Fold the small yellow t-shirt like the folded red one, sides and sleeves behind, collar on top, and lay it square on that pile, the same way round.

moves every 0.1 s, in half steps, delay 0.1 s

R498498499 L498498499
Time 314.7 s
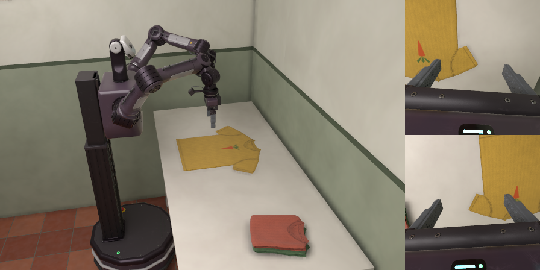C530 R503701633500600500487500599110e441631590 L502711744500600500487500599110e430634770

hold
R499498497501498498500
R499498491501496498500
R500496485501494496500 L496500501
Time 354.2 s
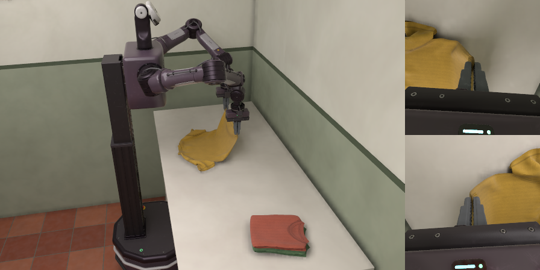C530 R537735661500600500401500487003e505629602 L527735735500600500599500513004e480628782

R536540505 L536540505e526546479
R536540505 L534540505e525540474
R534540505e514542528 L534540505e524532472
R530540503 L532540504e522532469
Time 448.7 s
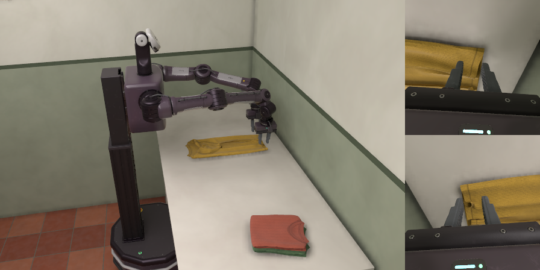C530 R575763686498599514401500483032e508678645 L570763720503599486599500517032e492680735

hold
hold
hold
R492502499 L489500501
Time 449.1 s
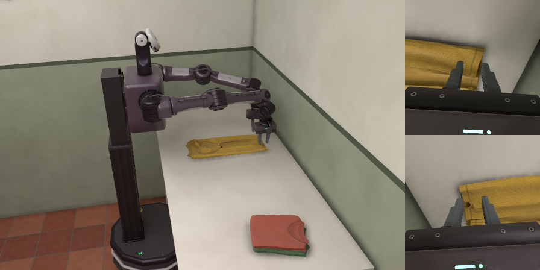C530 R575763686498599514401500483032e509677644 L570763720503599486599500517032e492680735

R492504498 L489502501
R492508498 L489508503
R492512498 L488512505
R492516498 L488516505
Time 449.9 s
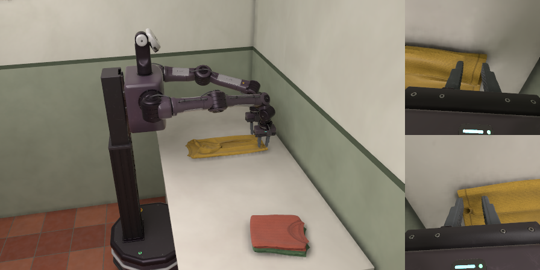C530 R575769686498599514401500483032e508681645 L569768721503599486599500517032e492682737

R490516497 L489514501
R490514497 L491514501
R492512498 L491514501
R494508498 L492508499
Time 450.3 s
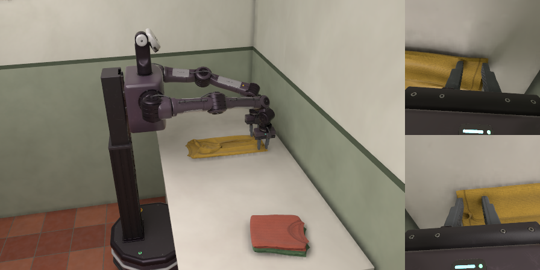C530 R574772686498599514401500483032e508683646 L569772721503599486599500517032e492684737

R492504498 L491504501
hold
hold
hold
R492504498 L492502499
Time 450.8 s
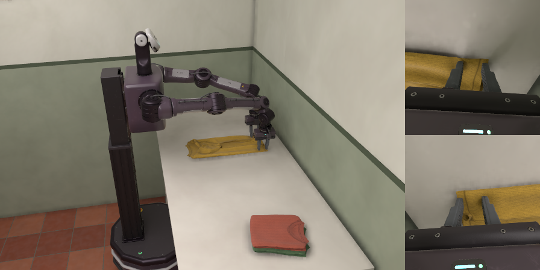C530 R575773686498599514401500483032e508684646 L568773721503599486599500516032e492685736

R492504498500500500493 L492502499501500503493
hold
L492502499500500500500
L491502501500500500504
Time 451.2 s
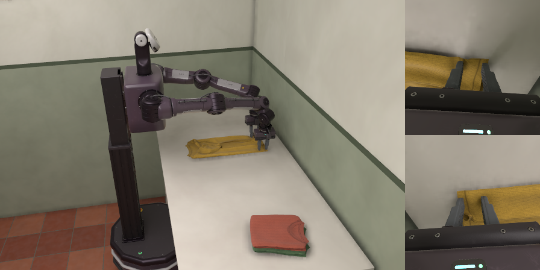C530 R575773686498599514401500483025e507684647 L568773721502599487599500516032e492686733

L491502501500500500500
R490504497
hold
hold
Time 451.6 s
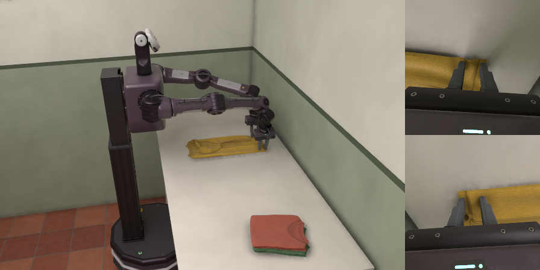C530 R575773686498599514401500483025e508684647 L568773721502599487599500516026e492686734

R492504498500500500496 L491502501500500500495
hold
hold
hold
hold
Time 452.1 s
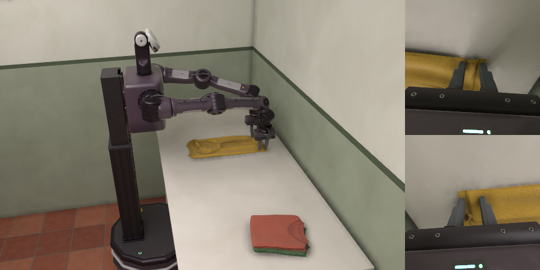C530 R575773686498599514401501483022e508684646 L568773721502599486599500516021e492686734

hold
R490504497499500502494 L492502499500500500495
hold
hold
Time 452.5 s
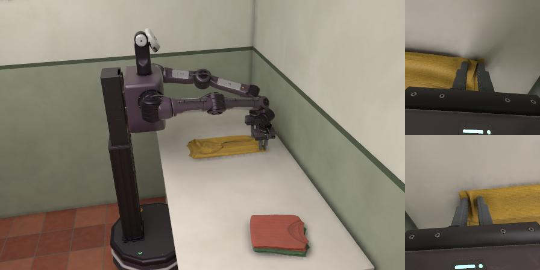C530 R575773686498599514401500483016e507684647 L568773721502599486599500516016e492686734

hold
R492504498500500500496 L492502499500500500495
hold
hold
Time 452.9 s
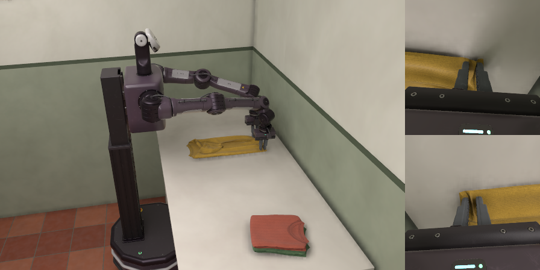C530 R575773686498599513401500483012e507685647 L568773721502599486599500516012e492686734

hold
R492504498500500500494 L493502502500500500494
R492504498500500500494 L493502502500500500494
R492504498500500500495
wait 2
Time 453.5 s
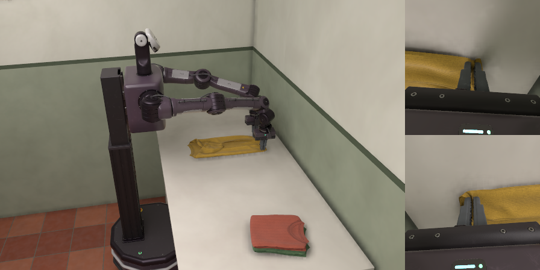C530 R575773686498599513401500483003e507685647 L569773721502599486599500516006e492686734

L492504499500498500490
hold
hold
hold
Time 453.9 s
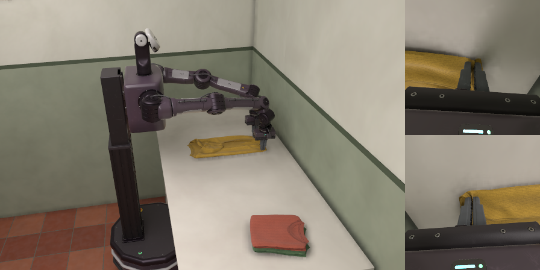C530 R575773686498599513401500483002e507685647 L569773721502599486599500517006e492686734

hold
hold
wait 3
R490500497 L491500501
R490496497 L491494501
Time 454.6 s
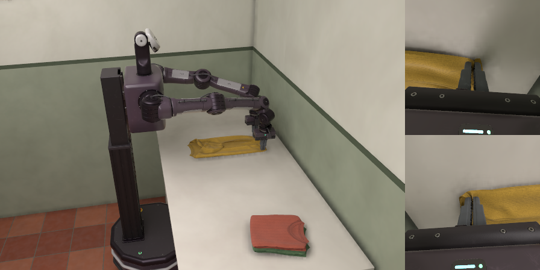C530 R575773686498599513401500483002e507685647 L569773721502599486599500517004e492686734

R490488497 L491486501
R490478497 L489476501
R488470498 L485470500
R484468497 L484468499
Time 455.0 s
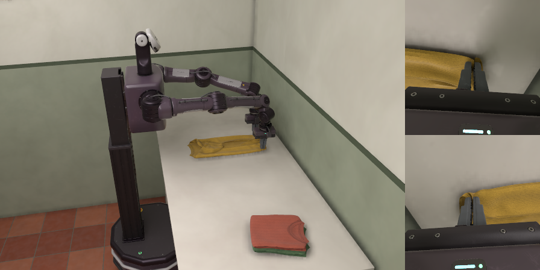C530 R574770686498599513401500483002e508682645 L568770721502599486599500517004e492684736

R485470495 L482470498
R483470495 L482470498
R480472496 L479472500
R480472496 L477472499
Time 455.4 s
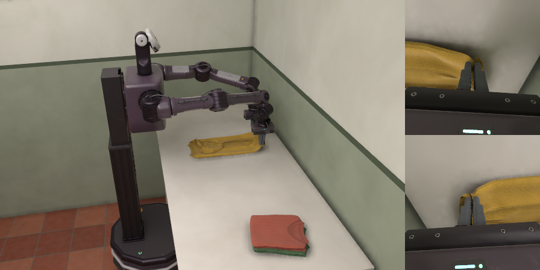C530 R572764686498599513401500483002e510677639 L566763720502599486599500517004e492679743

R478472495 L478472497
R477472495 L478472497
R477476495 L476474497
R478476495 L476474497e495478517
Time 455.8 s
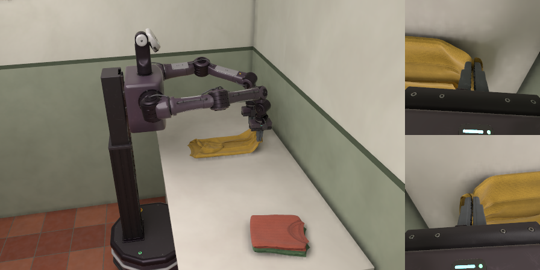C530 R568758685498599513401500483002e510672632 L562758720502599486599500517004e491674751

R477476495 L475478498e493472515
R476476497 L475478498
R477478495 L476480497
R478482497 L480482496
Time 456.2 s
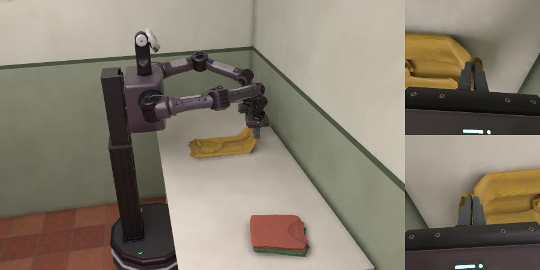C530 R564753684498599513401500483002e510669626 L558753719502599486599500517004e488668757

R484488497 L486488498
R490494497 L490492499
L492496499
R496498501 Le503496490
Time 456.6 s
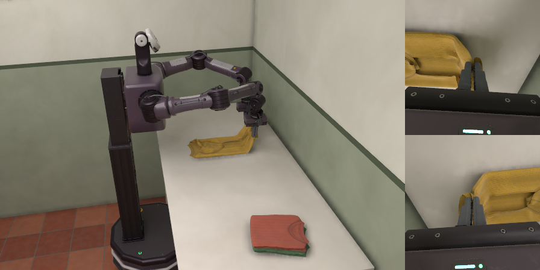C530 R561751684498599513401500483002e510667623 L555751719502599486599500517004e487667759

hold
hold
hold
hold
R500498500
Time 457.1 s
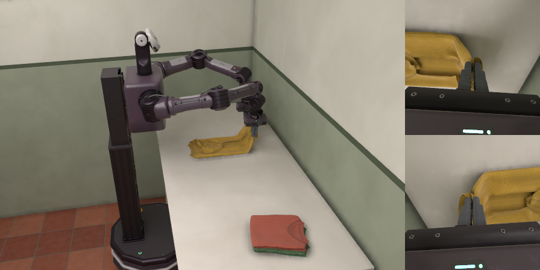C530 R561751684498599513401500483002e510667623 L555751719502599486599500517004e487666759

R502498501 L497500503
hold
R498500499
L496498499
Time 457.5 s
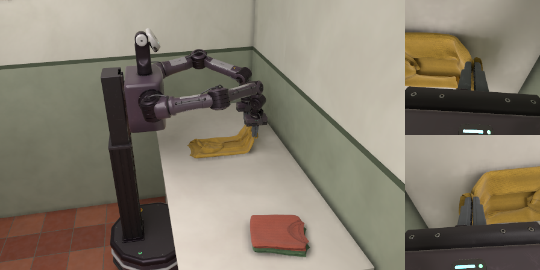C530 R562751684498599513401500483002e510667624 L555751719502599486599500517004e487666760

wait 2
R496496499 L496496499
R492494499 L497494497
R488490498e497488501 L493490496
R484486497e495480494 L486486498
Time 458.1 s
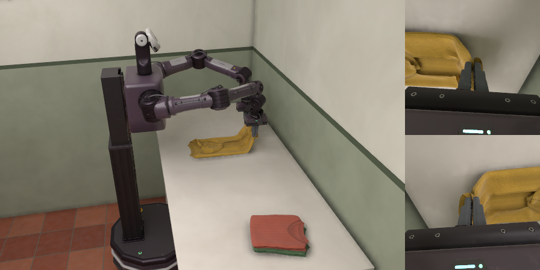C530 R562750684498599513401500483002e510667623 L555750719502599486599500517004e487666760

R480482496e495480494 L480482498
R476480497e497484491 L476480497e493482508
R470478495 L470478497e491474510
R466476494 L466476495e489480515
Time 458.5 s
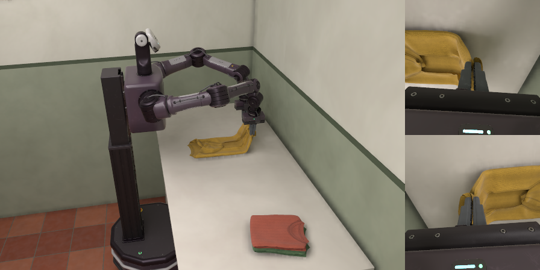C530 R558747684498599513401500483002e509662620 L552747718502599486599500517004e485663762

R463478492e493482481 L462478494e488488517
R460480494e490474480 L460480494
R458482493e492484479 L458484493
R456484492e495492477 L458484493e486484517
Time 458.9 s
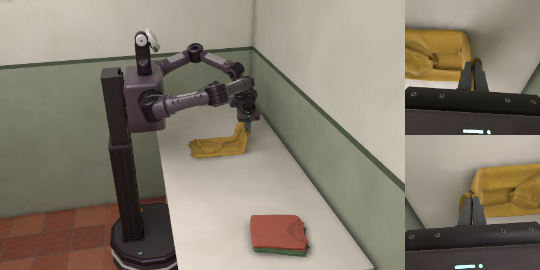C530 R550742682498599513401500483002e507658614 L544742717502599486599500517004e482659768

R456488494e495494477 L456486494e483476514
R454490494e494496479 L454488494
R454490492e494498479 L452490493
R454492492e494498479 L454494492
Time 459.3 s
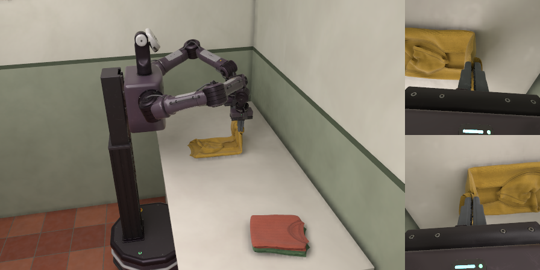C530 R541740681498599514401500483002e506656608 L535740715502599486599500517004e478655772

R454496492 L456496492
R456500494 L456500492
R458506493 L456506492
R458512493 L458512495
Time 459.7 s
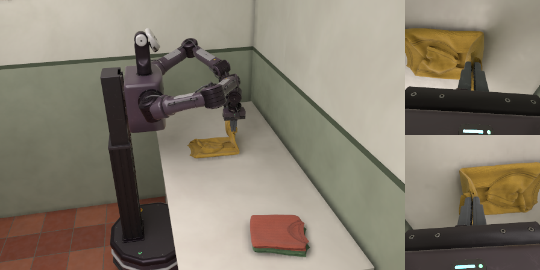C530 R532739679498599513401500483002e504655603 L526739714502599486599500517004e475654777

R458516493 L458516493
R458520495 L458520493
R458522493 L458524493
R458524493 L460524494
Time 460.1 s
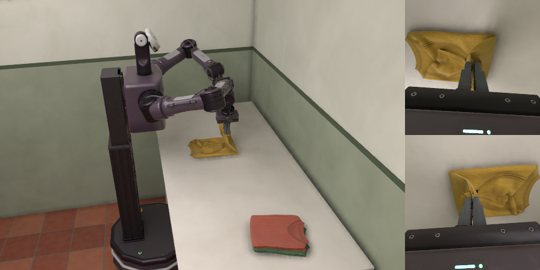C530 R523743678498599513401500483002e504658599 L517743712502599486599500517004e473657780

R460526494 L460524494e498508506
R462524494 L460524494
R460524494e500508494 L462524494
R462524494e500506494 L462522494
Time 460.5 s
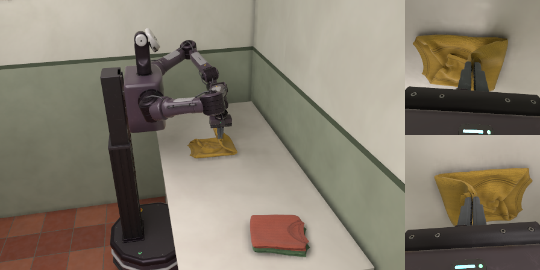C530 R514748676498599513401500483002e503661596 L508748711502599486599500517004e472659782

R462522494 L462522494
R462524494 L462524494
R464526493 L462526494
R464526493 L464526495
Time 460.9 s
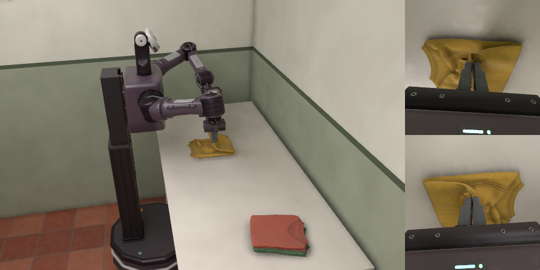C530 R506754675498599513401500483002e504663595 L500754709502599486599500517004e472662784

R466524495 L466526495
R468522496 L470524497
R472520495 L472520495
R477518495 L477516495
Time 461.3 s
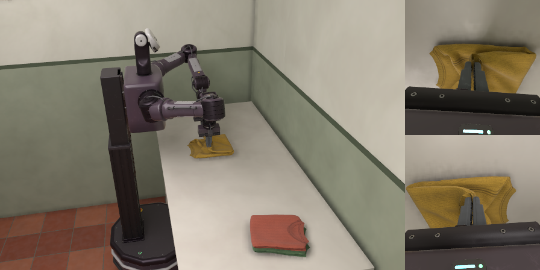C530 R499760674498599513401500483002e504666595 L493760708502599486599500517004e473666784

R482516496 L480514496
R486510498 L486512498
R490506499 L490508499
R494504500
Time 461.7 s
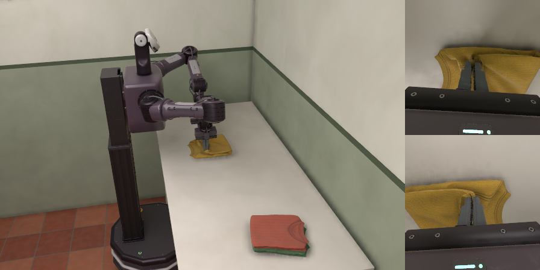C530 R495763673498599513401500483002e505669595 L489763707502599486599500517004e473668784

R496502501 L496500501
hold
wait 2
R496500499 L498500499
R494500498
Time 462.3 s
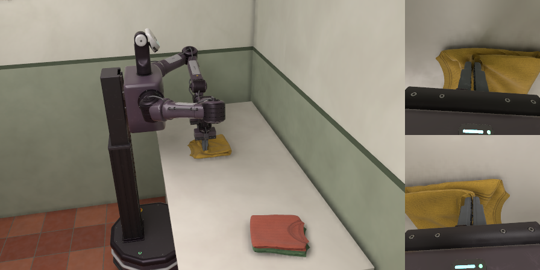C530 R495764673498599513401500483002e505669595 L489764708502599486599500517004e473668784

R490502499 L496502499
R488504498 L496504499
R486504498 L496506499
R486504498 L496504501
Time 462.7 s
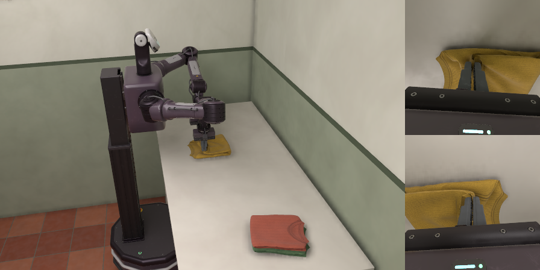C530 R493765673498599513401500483002e505670595 L488764707502599486599500517004e473669784

R486504498 L496504501
R486504498 L496504499
R490504497
R492502498500500500512 L498502499500500500510
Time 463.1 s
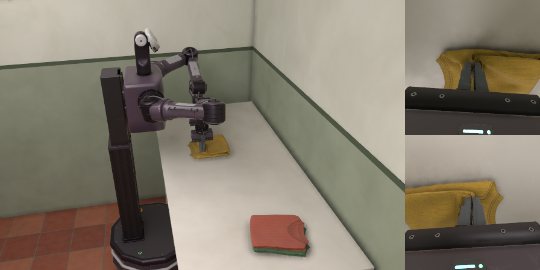C530 R491766672498599513401500483002e505671595 L488766707502599486599500517004e474669784

R492500499 L496500501
R492498499500500500520 L492500499500500500518
R492498499 L492498499
R492498498500500500519 L492498498500500500526
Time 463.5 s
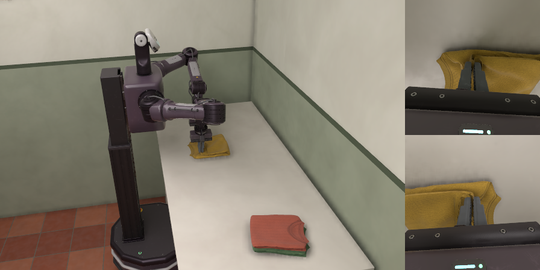C530 R489766672498599513401500483011e505671596 L487766707502599486599501517004e474670784

R492500498 L494498498
R494500500500500500508 L494500498501500498509
R494500500 L492500499
R492498499500500500508 L492498499500500500508
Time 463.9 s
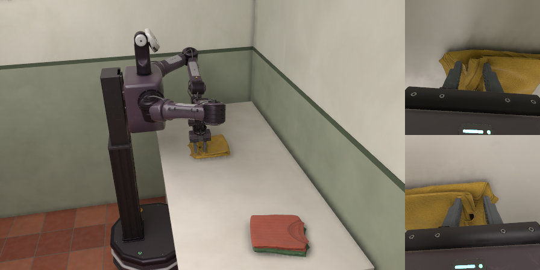C530 R488766672497599513401500483038e505671596 L486766707502599486599500517038e474670784

R492498498 L492498499
R494498498
L496500499
hold
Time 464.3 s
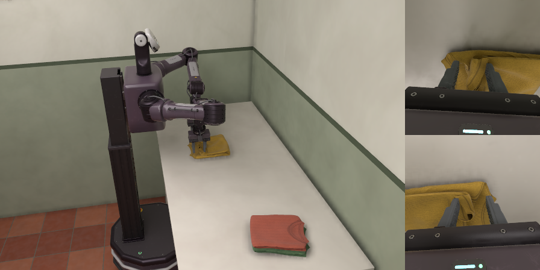C530 R487766671497599513401500483046e505671595 L485766707502599486599500517046e474670784

R497500501
hold
hold
R496500499501500503500 L494500498499500504500
R492502499500500506500 L492502498498500506500
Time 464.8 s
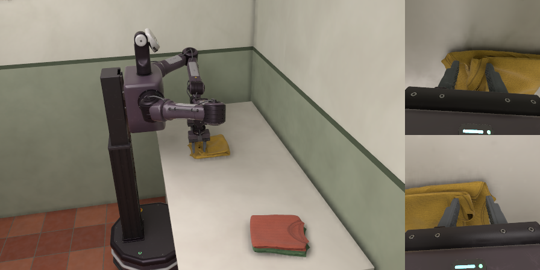C530 R487766672497599513401500483046e505671596 L485766707502599486599500517046e474670784

R490502499499500508500 L490502497498500508500
R487502500501500509500 L487502496498500508500
R487502500501500509500 L485500495498500508500
R485500500499500508500 L485500495498500508500
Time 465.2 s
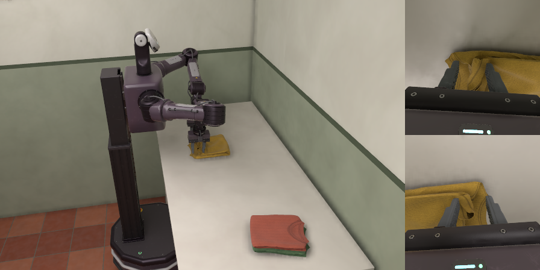C530 R485767671492599514402494483046e505672594 L483767706497599485598506517046e474671784

R485498500499500508500 L485500495498500508500
R485498501500500506500 L485498495498500508500
R485498501502500507500 L485498495498500508500
R485498500501500509500 L485498495498500508500
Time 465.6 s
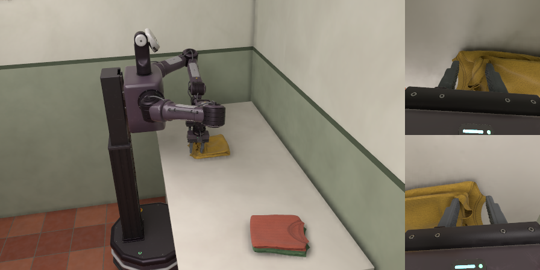C530 R482767672486598514402488483046e505673594 L480767705491598483598512516046e473672784

R485498500499500508500 L485498495496500507500
R487498502499500508500 L485500495496500507500
R485500501501500509500 L484500497497500510500
R485500500501500509500 L485498495497500510500
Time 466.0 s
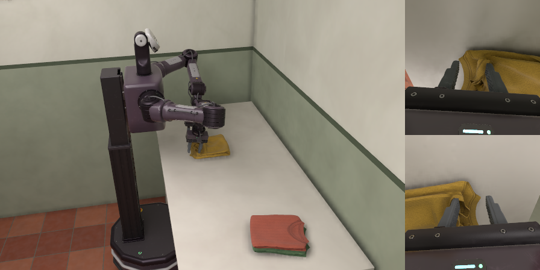C530 R479767672480597514403482483046e504674594 L477767704485597480597518516046e473673785

R485498500499500508500 L485498493498500508500
R487498500499500508500 L485498495498500508500
R487498500499500508500 L485500495498500508500
R485498501501500509500 L485500495498500508500
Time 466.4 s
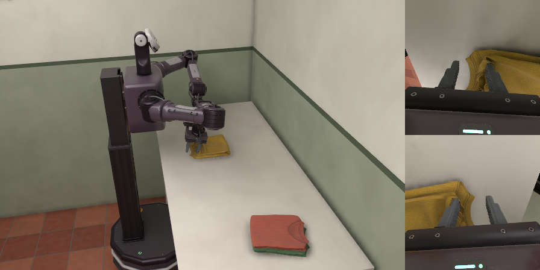C530 R477767672473595514404476483046e504675593 L474766703479595478596525516046e473674786

R485500501502500507500 L485498495498500508500
R485500500500500506500 L485498495498500508500
R485498500499500508500 L485498495498500508500
R487496500499500508500 L487498496498500506500
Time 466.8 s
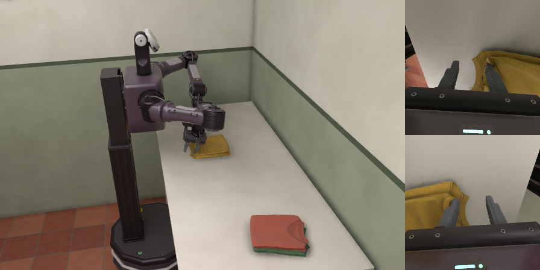C530 R474767672468593515406470483046e504677593 L471766702473593477594531515046e473675786

R487490500 L487490496499500504500
R487482500 L487480496
R488472498 L490470499
R492464499 L492464499
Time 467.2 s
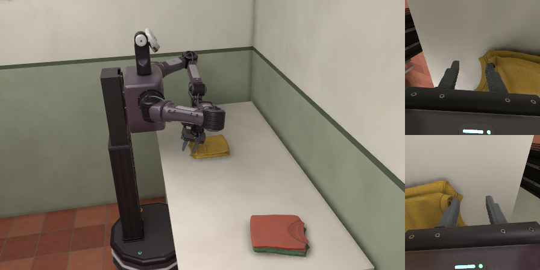C530 R471764672464592514407467483046e504676592 L469764701470592476593534515046e472675786

R494460500 L492460498
R494458500 L494460498e495474503
R494460500 L494462498
R496466501 L494466498
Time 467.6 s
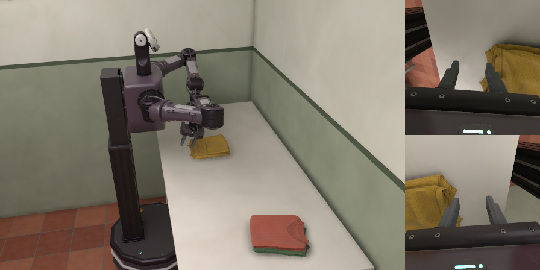C530 R470756672464592515407467483046e503672591 L467756701471592476593534515046e471671787

R496480501 L496480499
hold
hold
R498500499
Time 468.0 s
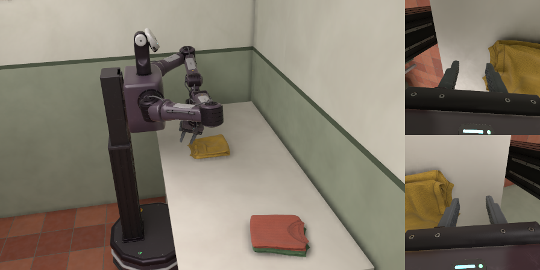C530 R470751672464592515407467483046e502670590 L467751701471592476593534515046e470668787

hold
R502500501 L502498501
R508498501 L508498502
R516498501499500502500 L515498505499500502500
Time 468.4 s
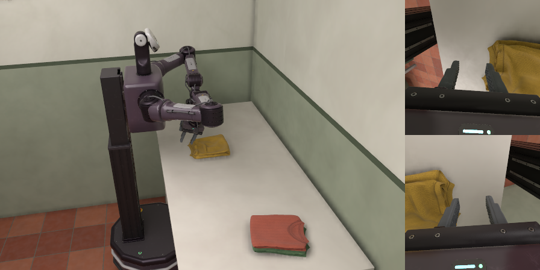C530 R470751672464592515407467483046e503670590 L467751701470592476593534515046e470668787

R527498502e500490500 L525498506499500502497
R537498503499500502500 L535496509499500502500
R547496504499500502497 L543496511
R556496503499498504500 L552498514501502503500
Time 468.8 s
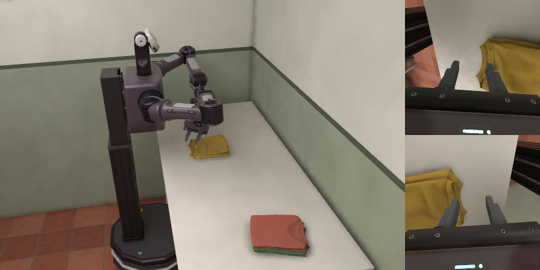C530 R477751673463592514408465483046e502669591 L474751703469592475592535514046e470668787

R564498503 L560500515e515484480
R568500505497500501500 L565500514501500503500
R567502507497500501500 L562500516501500504500
R563502507497498503500 L560502515
